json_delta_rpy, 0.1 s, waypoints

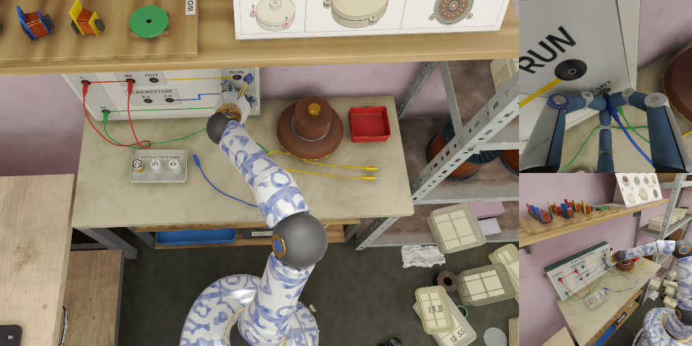R 669 -33 134, 71 -17 -68, -68 -43 -60, 7, tips 0 -8 131, 13 7 135, -11 6 134. Base. Camera 56 -16 1129, 36 -4 -93, -13 -99 -1

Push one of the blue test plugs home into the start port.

{"arm": {"position": {"x": 4.8, "y": 0.5, "z": -0.5}, "rotation": {"roll": 0.1, "pitch": 0.0, "yaw": 0.1}, "grip": 0.00, "thumb": {"thumb_x": 0.0, "thumb_y": -4.5, "thumb_z": 3.0}, "index": {"index_x": -21.5, "index_y": -11.1, "index_z": -18.6}, "middle": {"middle_x": 17.5, "middle_y": -2.1, "middle_z": -10.6}}, "base": {"forward": 0.2, "left": 0.1, "turn_left": 0.0}}
